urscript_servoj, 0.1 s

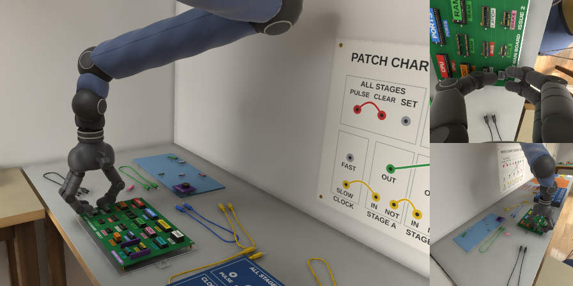R joints 79 40 -113 125 -69 -24 34, 505 -172 35, -1 0 -100, -74 67 0, 14, tips 0 -18 158, 15 18 160, -15 18 160. Torso joints 840. Camera -346 -635 507, 94 18 -30, 20 -98 4
servoj([1.3715, 0.7016, -1.9697, 2.1734, -1.2114, -0.4183, 0.5909])
rq_move(232)
set_thumb([0.000, -0.018, 0.158])
set_index([0.015, 0.018, 0.160])
set_middle([-0.015, 0.018, 0.160])
set_torso([0.840])

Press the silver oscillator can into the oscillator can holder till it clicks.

servoj([1.3691, 0.7007, -1.9687, 2.1760, -1.2086, -0.4281, 0.6013])
rq_move(250)
set_thumb([0.000, -0.012, 0.158])
set_index([0.015, 0.013, 0.160])
set_middle([-0.015, 0.013, 0.160])
